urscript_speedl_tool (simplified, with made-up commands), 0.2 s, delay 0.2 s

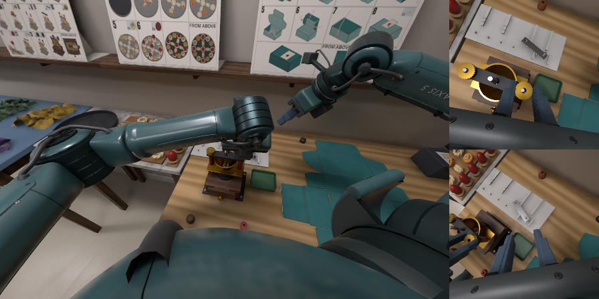R 185 255 380, -30 87 40, 80 0 60, 32. L 53 325 315, 4 87 50, 100 0 -8, 26. Base. Head -20 46. Camera 528, 0 72 70, 100 0 0

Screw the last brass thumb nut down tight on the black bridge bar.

right: speedl(in_tool([0.000, 0.000, 0.000, 0.00, 0.00, 0.00]), a=5)
right: rq_move(182)
left: speedl(in_tool([-0.008, -0.001, 0.020, 0.00, 0.00, 0.00]), a=5)
left: rq_move(254)
set_base([0.000, 0.000, 0.00])
set_head([0.00, 0.00])
